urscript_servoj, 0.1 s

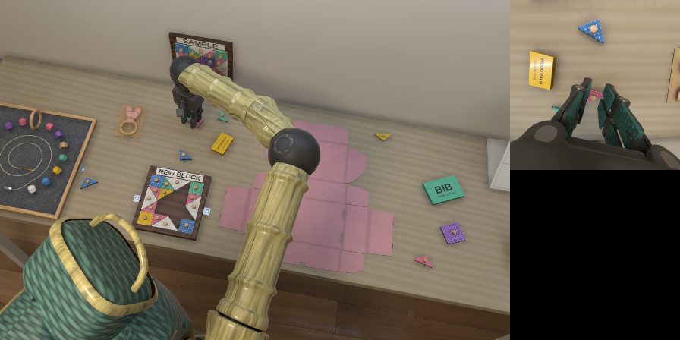R joints 104 -7 64 73 -66 -69 -108, 732 298 871, -1 -1 -100, -1 100 -1, 22. Torso joints 606. Base. Camera 22 -312 2251, 42 22 -88, 51 -86 3
servoj([1.8219, -0.1274, 1.1143, 1.2810, -1.1545, -1.2058, -1.8814])
rq_move(204)
set_torso([0.606])
set_base([0.000, 0.000, 0.0000])

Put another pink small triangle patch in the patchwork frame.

servoj([1.7989, -0.1375, 1.1013, 1.2628, -1.1784, -1.1851, -1.8824])
set_base([0.000, 0.000, 0.0004])
